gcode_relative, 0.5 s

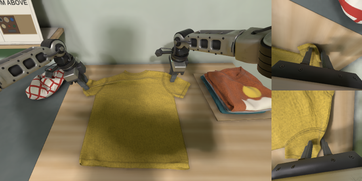R 609 -180 824, 11 0 -99, 99 0 11, 30. L 560 232 821, 10 -26 -96, 98 18 5, 30. Base. Head 0 48. Camera 119 0 1267, 67 0 -74, 0 -100 0

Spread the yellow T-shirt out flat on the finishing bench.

T1 G91 G1 X26.7 Y3.1 Z33.3 A0.8 B-9.2 C-2.8 S33.6
T2 G91 G1 X38.7 Y9.7 Z24.6 A5.4 B-1.6 C-6.1 S33.5
